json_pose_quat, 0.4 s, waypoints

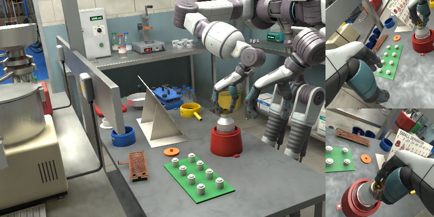R 503 179 199, 0 -1 -100, 75 -66 1, 22, tips 22 37 154, 33 80 155, 9 79 155. L 569 539 305, 1 0 -100, -65 76 -1, 69, tips 21 -13 153, 34 -102 155, 9 -103 155. Base. Camera 1265 1349 716, -35 -88 -34, -91 40 -9
{"right": {"position": [0.503, 0.179, 0.199], "rotation": [0.006, 0.912, 0.411, -0.004], "gripper": 0.022, "thumb": [0.022, 0.037, 0.154], "index": [0.033, 0.080, 0.155], "middle": [0.009, 0.079, 0.155]}, "left": {"position": [0.569, 0.539, 0.305], "rotation": [0.003, -0.344, 0.939, -0.002], "gripper": 0.069, "thumb": [0.021, -0.013, 0.153], "index": [0.034, -0.102, 0.155], "middle": [0.009, -0.103, 0.155]}, "base": [0.000, 0.000, 0.000]}

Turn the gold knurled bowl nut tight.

{"right": {"position": [0.504, 0.181, 0.198], "rotation": [0.003, 0.912, 0.409, -0.003], "gripper": 0.021, "thumb": [0.022, 0.036, 0.154], "index": [0.033, 0.079, 0.155], "middle": [0.009, 0.078, 0.154]}, "left": {"position": [0.568, 0.540, 0.304], "gripper": 0.070, "index": [0.034, -0.103, 0.155]}}
